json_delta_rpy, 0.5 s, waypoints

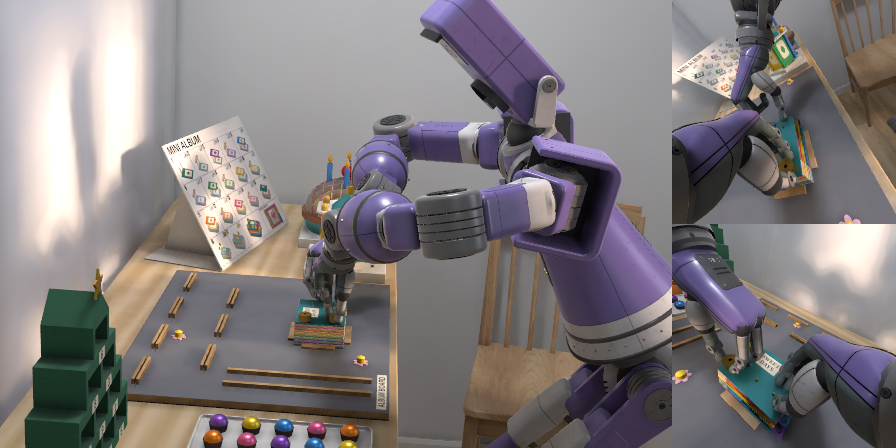R 435 18 77, -10 32 -94, 95 31 0, 13, tips 15 33 124, 23 61 125, 6 61 126, -10 41 66. L 420 112 77, 0 1 -100, -28 96 1, 15, tips 15 -31 124, 24 -61 125, 6 -62 125, -10 -40 61. Base. Camera 365 1854 763, 4 -96 -28, -100 -5 6

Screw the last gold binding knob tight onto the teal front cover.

{"right": {"position": {"x": -0.4, "y": -0.1, "z": -2.2}, "rotation": {"roll": 0.4, "pitch": 0.6, "yaw": 0.0}, "grip": 0.16, "thumb": {"thumb_x": 0.0, "thumb_y": -0.1, "thumb_z": 0.0}, "middle": {"middle_x": 0.0, "middle_y": 4.7, "middle_z": 2.4}, "ring": {"ring_x": 0.0, "ring_y": 0.2, "ring_z": -0.4}}, "left": {"rotation": {"roll": -0.4, "pitch": 0.0, "yaw": -54.6}, "grip": 0.00, "thumb": {"thumb_x": 0.6, "thumb_y": -14.3, "thumb_z": -4.6}, "index": {"index_x": -1.1, "index_y": 6.1, "index_z": -1.9}, "middle": {"middle_x": -0.7, "middle_y": 6.9, "middle_z": -2.3}, "ring": {"ring_x": 0.0, "ring_y": -1.0, "ring_z": -4.5}}, "base": {"forward": -0.5, "left": -0.1, "turn_left": 0.0}}
